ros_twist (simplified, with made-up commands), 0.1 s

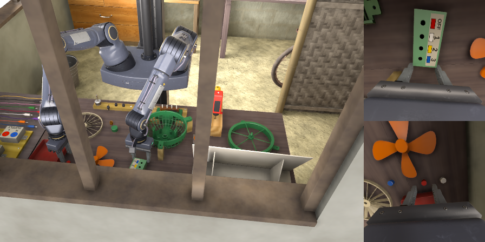R 641 -243 61, 0 0 -100, 98 -20 0, 40. L 589 70 26, 0 0 -100, -15 -99 0, 57. Base. Camera 1465 325 1085, -73 -7 -68, -10 99 1

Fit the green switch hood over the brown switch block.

right_twist: {linear: {x: 0.000, y: 0.000, z: 0.000}, angular: {x: 0.00, y: 0.00, z: 0.00}}
right_gripper: {position: 0.040}
left_twist: {linear: {x: 0.001, y: 0.003, z: 0.045}, angular: {x: 0.00, y: 0.00, z: 0.00}}
left_gripper: {position: 0.049}
cmd_vel: {linear: {x: 0.000, y: 0.000}, angular: {z: 0.00}}
